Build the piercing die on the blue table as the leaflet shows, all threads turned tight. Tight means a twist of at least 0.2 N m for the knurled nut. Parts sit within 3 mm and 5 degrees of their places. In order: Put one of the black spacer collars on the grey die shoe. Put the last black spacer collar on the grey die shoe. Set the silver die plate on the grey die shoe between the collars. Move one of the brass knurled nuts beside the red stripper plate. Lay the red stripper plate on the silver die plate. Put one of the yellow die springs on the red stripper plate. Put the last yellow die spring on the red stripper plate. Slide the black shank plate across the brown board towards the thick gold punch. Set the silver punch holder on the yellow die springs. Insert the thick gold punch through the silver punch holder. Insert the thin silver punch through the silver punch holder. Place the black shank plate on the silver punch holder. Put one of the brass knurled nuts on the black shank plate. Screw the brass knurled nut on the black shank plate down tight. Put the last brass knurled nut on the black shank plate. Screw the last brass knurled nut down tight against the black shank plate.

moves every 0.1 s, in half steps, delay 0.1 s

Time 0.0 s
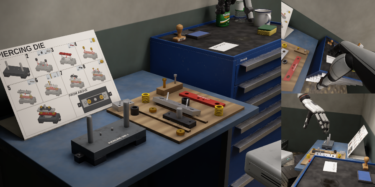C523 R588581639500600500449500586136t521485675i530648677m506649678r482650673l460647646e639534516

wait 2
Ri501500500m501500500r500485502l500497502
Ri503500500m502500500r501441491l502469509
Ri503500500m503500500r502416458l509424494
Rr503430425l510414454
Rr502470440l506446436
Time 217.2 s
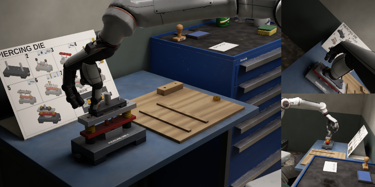C523 R460622525501600500419501558035t522538676i534595678m509595677r486557594l469555584e593552506

R556494478t500499500
R532496522t499498501
R526500545m499497499
R535500545m498493498
R540500538m498492498
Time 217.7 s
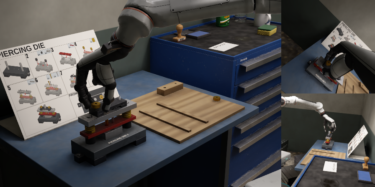C523 R470621524500600500418500557038t522538677i534595678m510601679r486557594l469555584e603548505

R531500533i498496499
R483500536t499500500i497491499m500500501
R435500532i498491499m501502501
R442502497i500498500
R473500462i500501500
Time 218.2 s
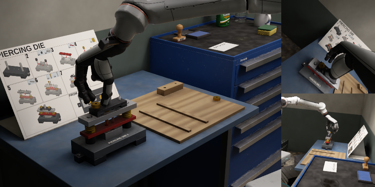C523 R466621534501600500419501558036t519537677i533593678m509595678r486557594l469555585e600549507

R473496453t505502500
R464498460t508506500i500501500
R504498455t507508499
R554498447t502504499
R555492480t499500500
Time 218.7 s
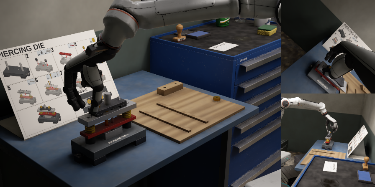C523 R463622521501600500419501558035t523539677i533595678m509595678r486557594l470555585e594551505

R533496524
R526502545
R533500546t499499500m498492498
R537500537m498491497
R531500533
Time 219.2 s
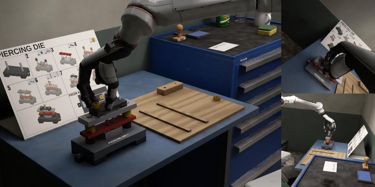C523 R472621527500600500418500558039t522538677i535601679m509595678r486557594l469555585e605548505

R484500535i499491499m500501500
R436500533i499491498
R441502499i500497499
R472500463i500501500
R473496453t505503500
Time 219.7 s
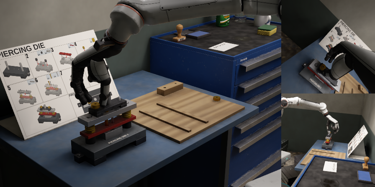C523 R465622533502600500418502558037t517535677i533593677m508595678r486557594l469555585e597550507

R464498462t508506499
R504498455t506508499
R554498447t502504499
R555492480t499500500
R531496525
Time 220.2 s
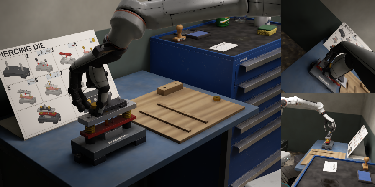C523 R467621519500600500418500558035t523539676i534595678m509597678r486557594l470555585e599550504

R526502545
R535500545m499492498
R539500536m500492498
R531500533
R483500536i498491498m500501500
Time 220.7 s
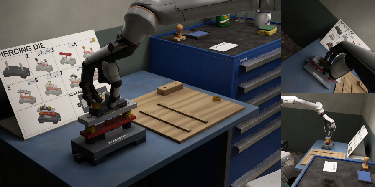C523 R474621529500600500418500558038t522538676i535603679m509593677r486557594l469555585e606547506

R433500532i498491498
R441502499i500497500
R473500462i500500501
R473496453i501502500
R464498462t507506500
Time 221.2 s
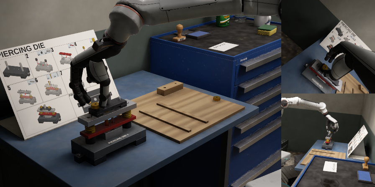C523 R465621530502600500418502558040t515533677i533594678m509595677r486557594l469555585e597550507

R505500457t505508499i500501500
R552498448t502503500
R554492479t499500500
R533496524
R526502545t499499500
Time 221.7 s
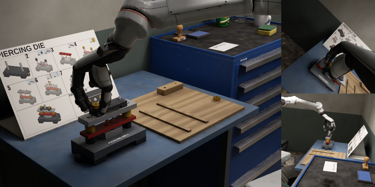C523 R468621520500600500418500558038t522539677i534595678m510600679r486557594l470555585e601549504

R533500546m499493499
R540500538m499492498
R534500534
R485500537i498491498m501500500
R433500532i499491498m500502501
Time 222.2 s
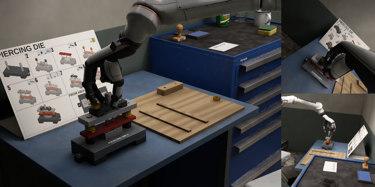C523 R475621530500600500418500558038t522538677i534601679m508593677r486557594l469555585e607547506

R440502497i500498500m500502501
R473500462
R473496453i500502501
R457498466t508506500i500501500
R468500487t506508499
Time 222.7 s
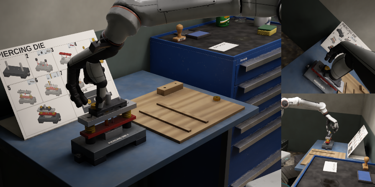C523 R461621526501600500418501558040t520533677i534595678m509595678r486557594l470555585e595551506

R492498497t502504500
Rt499500500
hold
R509498495t498499500
R539498471
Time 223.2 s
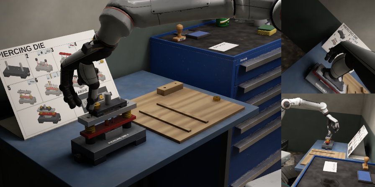C523 R459621525501600500419501558035t522538677i534595678m509595678r486557594l470555585e591553506

R564498451
R554496479
R530498523
R524500546
R533500546m499492498
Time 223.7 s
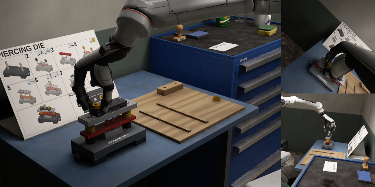C523 R469621523500600500418500557039t521538677i534595678m510601680r486557594l470555585e602548504

R539500536m499492497
R534500534m500495498
R483500536i498491499m500501500
R433500532i499490498
R440502497i500497499
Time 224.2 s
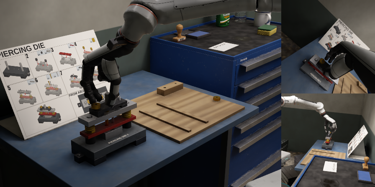C523 R470621533500600500418500558035t521538677i533595678m509594677r486557594l469555585e605547507

R473500462i500501500
R473496453t505502500
R464498462t508505499
R502500456t506507499
R552498448t502504499
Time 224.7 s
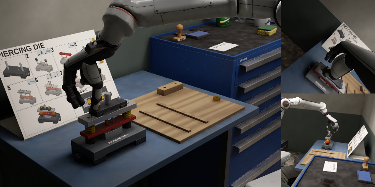C523 R460622524501600500419501558036t522537677i533595678m509595678r486557594l470555585e593552506

R554492479t499500500
R532496522
R526502545
R534502548m499493498
R540500538m499492498
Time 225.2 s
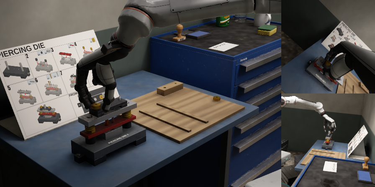C523 R470621525500600500418500558038t522538676i534596678m509600679r486557594l470555585e603548505

R532498535
R483500536i499491498m500500501
R433500532i499491498
R440504497i500498499
R473500462i500501500
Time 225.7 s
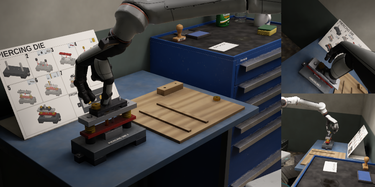C523 R466621534501600500419501558036t519536677i534593677m509595678r486557594l469555585e600549507

R473496453i500502501
R464500460t508505500
R504502455t506507500
R555498449t502503500
R557492479t499500500
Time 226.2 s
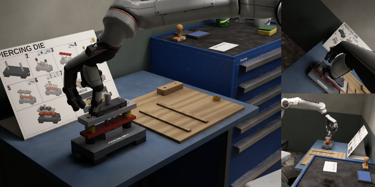C523 R463622521501600500419501558035t523539677i534595678m509595678r486557594l470555585e594551505

R531496525
R526502545m499496498
R534500548m499493497
R540498538m499492497
R531498533i499496499
